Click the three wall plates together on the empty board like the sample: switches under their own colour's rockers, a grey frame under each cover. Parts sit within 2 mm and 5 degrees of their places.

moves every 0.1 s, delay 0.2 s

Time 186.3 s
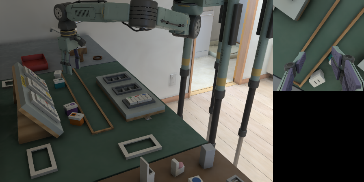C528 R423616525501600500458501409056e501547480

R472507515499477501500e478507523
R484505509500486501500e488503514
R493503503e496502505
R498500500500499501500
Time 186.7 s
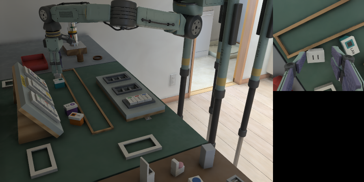C528 R406620536501600500504500400056e485551494

hold
hold
R499504500
R499508501
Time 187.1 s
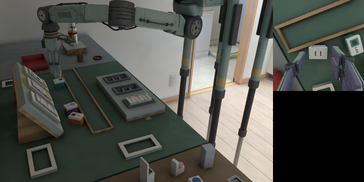C528 R404620537500600500509500400056e484551496

R500509501
R500508500500499500475
R500506499
hold
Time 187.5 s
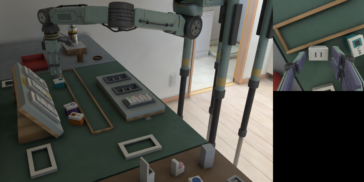C528 R404623537500600500509500400056e484553496

hold
hold
hold
hold
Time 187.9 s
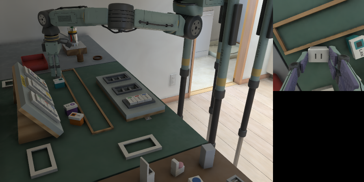C528 R404624537500600500510500400044e484553496

R500496500
R501491500
R503482498
R508474496500499500500e509484495
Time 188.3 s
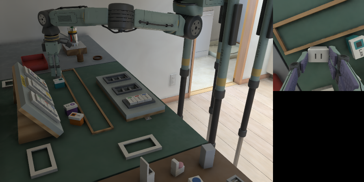C528 R404624537500600500510500400043e484553496

R520470489500498500500e519478486
R533472481500496500500e528485474
R544480474501494499500e538495464
R551488469500493499500e546497461
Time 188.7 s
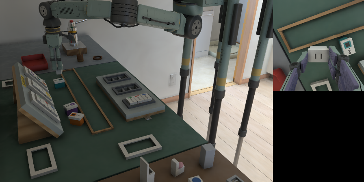C528 R408614535500600500511500401043e488547492

R557494466500493499500e551506459
R557498467500493499500
R557500466500492499500
R556500467501493499500
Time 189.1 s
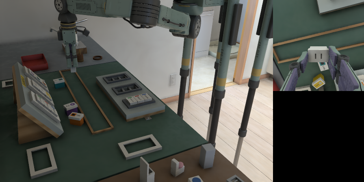C528 R430607522499600500521500402043e508546475

R557502467501493499500e564499480
R557504467500492498500e564498486
R555507468500493498500e563501491
R552510469500493499500
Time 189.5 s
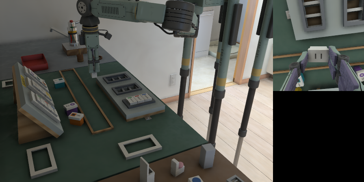C528 R455607507499600500532501405043e535546464

R541511476500494499500
R529511483500496499500
R516508490
R507505496
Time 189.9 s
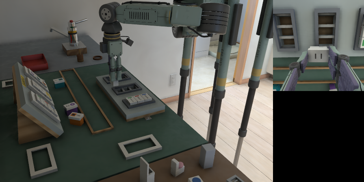C528 R476611494500600500541500409043e560548461

hold
hold
hold
R499500499
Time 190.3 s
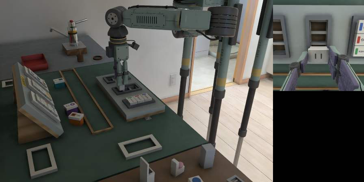C528 R481614492500600500542500409043e566550461

R499501499
R499504500
R500507500
R500511500
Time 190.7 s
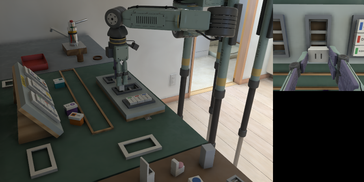C528 R481614492500600500542500409043e565550461

R500515500e500503499
R500517500
R500517500
R500513500
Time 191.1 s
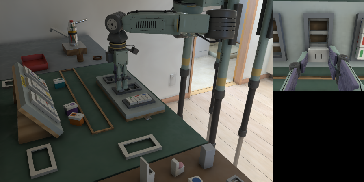C528 R480619492501600500542500409043e565552460

R500512500
hold
hold
R500506500
R500501500500500500510
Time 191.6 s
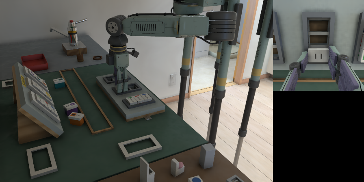C528 R481621492500600500542500409043e565553460

R500500500
hold
hold
hold
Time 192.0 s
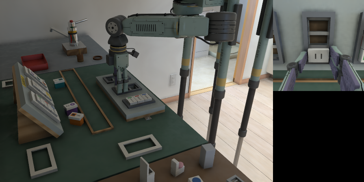C528 R481622492500600500542500409053e565553460

R500499500
R500497500
R500494500
R499492499500501500500
R497491496500505500500
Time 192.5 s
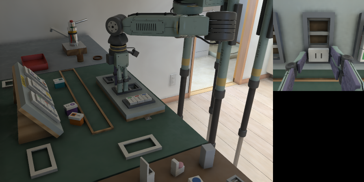C528 R481621492500600500542500409053e565553460

R494491491500512500500
R488493483500523500500e493502499
R481496476500533500500e488507497
R477499470500541500500e484513496
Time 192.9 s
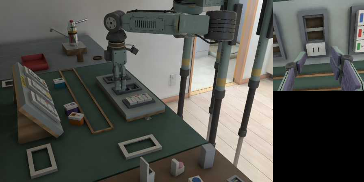C528 R478617489500600500529500404053e565553460

R475500465500548500503e482515496
R474500463500551500500e479513497
R473501464499551500500e477510498
R473502464499550501500e475509499
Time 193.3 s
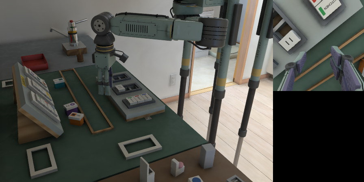C528 R468616475500600501465501406056e558557459

R473503464499549501500e476509500
R474505464499550501500e475509501
R474507464499549500500e473509502
R476507467499545501500e474509502
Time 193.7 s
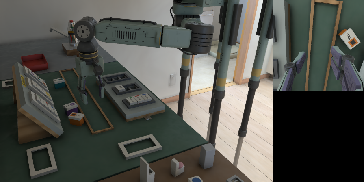C528 R456617459500600501410501456056e548562458

R479507473499538501500e477507503
R486506481499527501500e485503503
R491504488499517501500
R496500494499508501500
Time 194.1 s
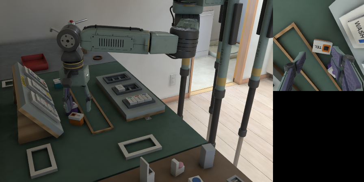C528 R446620446501600501402500518056e536566459

hold
R499500500499500500500
R500501500
R500501500
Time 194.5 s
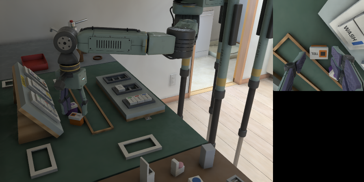C528 R445620444500600500404500529056e534566460

R500504500
R499507501
R499508501
R500508500500500500475
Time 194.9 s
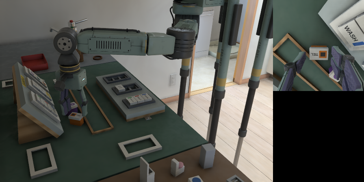C528 R445622444500600500404500528056e533566460

R500505500
R500503500
hold
hold
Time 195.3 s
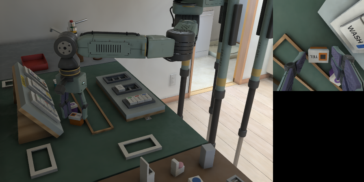C528 R445624444500600500404500528056e533568460

hold
hold
hold
hold
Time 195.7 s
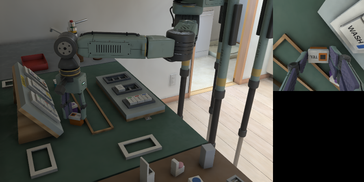C528 R445625444500600500404500528044e533568460

R500496500
R500490501
R502481504500498500500
R504475509500493500500
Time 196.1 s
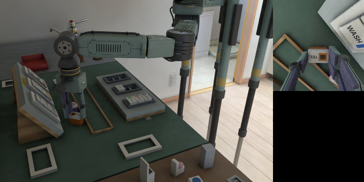C528 R445623444500600500404500528043e533568460

R510471520500483500500e510483499
R515472532500473500500e518480499
R521479545500463500500e523484498
R526488555501455500500e524486499
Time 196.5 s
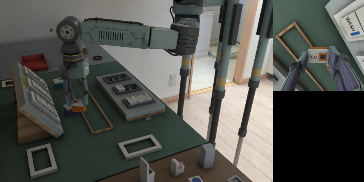C528 R448612451500600499401500510043e536563460

R528495559502451499500e523487500
R528499560502450499500e519487501
R527500560501451500500e516485502
R528500560501451500500e513482504
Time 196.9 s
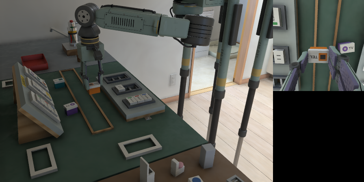C528 R459607474500600499416499445043e547556459

R528502559502451499500e508480505
R528504561502450499500e504476507
R527507559501452500500e500474509
R526509555501455500500e495478509
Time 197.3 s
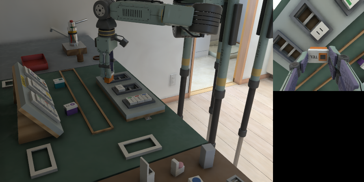C528 R471608500500600499475499403043e552548461

R520510543502465500500e491497501
R514511532502474500500e487514495
R507509518501485500500e489520493
R503505507500494500500e494516495
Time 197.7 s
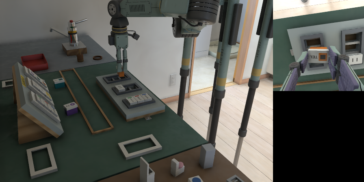C528 R481612521500600499534499406043e551540464

hold
hold
hold
R500501501
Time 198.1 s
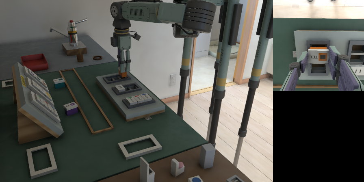C528 R483614524500600500543500409043e548546462

R500501501500499500500
R500502500
R500505500
R501509500
R500511500
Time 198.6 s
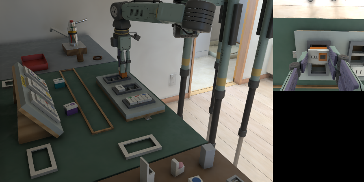C528 R483615525500600500543500410043e547546462

R500513500
R500514500
R500514500
R500512500
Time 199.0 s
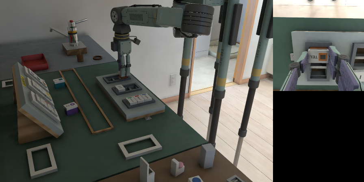C528 R483620525500600500543500410043e546548461

R500512500
R500514500
hold
hold
R500507500
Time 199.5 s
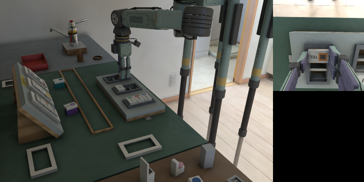C528 R483622524500600500543500410043e546550461

R500502500500500500510
R500500500
hold
hold
hold
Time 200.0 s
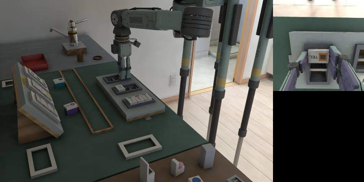C528 R483622524500600500543500410049e546550461

R500498500
R500496500
R500492500e501493502
R499489500500499499500
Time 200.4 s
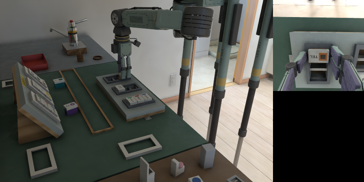C528 R483621525500600500543500410053e546550461

R493489499500496500500
R484491498500490500500
R470495495500480500500
R457498493500472500503
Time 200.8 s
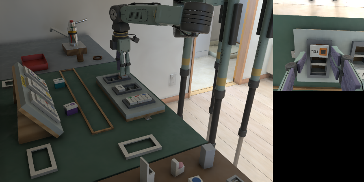C528 R481616524500600500548500412053e546547461

R446499492500465500500e461503507
R439500491500459500500e456509509
R437501491500457501500e457504513
R435502490499457501500e456499518
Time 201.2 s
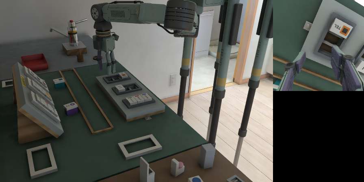C528 R460615521501600500582499443056e533546464

R434504490499457501500e455500521
R437507491499458501500e457503523
R442509491499461501500e461507523
R451509492500467502500e468509520
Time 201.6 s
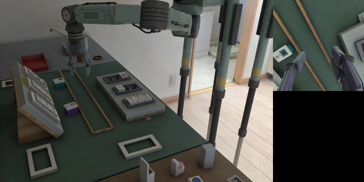C528 R432617517501600500600499505056e513547472

R465507494500476502500
R480505497499486501500
R490503499
R497501500500498501500
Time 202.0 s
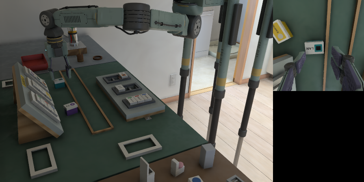C528 R413620514501600501589499546056e498551481

hold
hold
R500503500
R499507501
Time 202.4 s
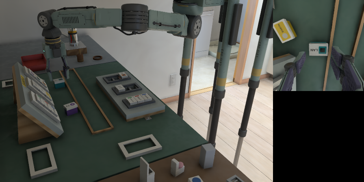C528 R412620514500600500587500550056e496551482

R500509501
R500508500500501500475
R500505500
R500503500
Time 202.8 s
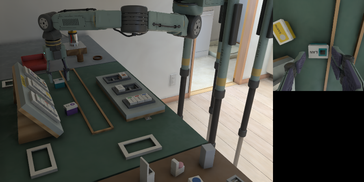C528 R412623514500600500587500549056e496553482

hold
hold
hold
hold
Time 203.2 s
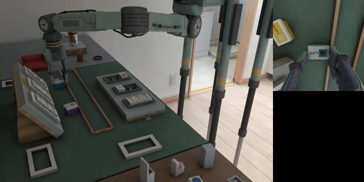C528 R412624514500600500587500549044e496554482

R500495500
R501489500
R503479500500502500500e504487501
R508473501500507500500
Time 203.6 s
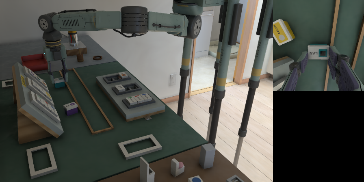C528 R412623514500600500587500549043e496553482

R520474502500516500500
R534481503500525500500
R546490504500534500500e534491479
R554497505500541499500e538495478
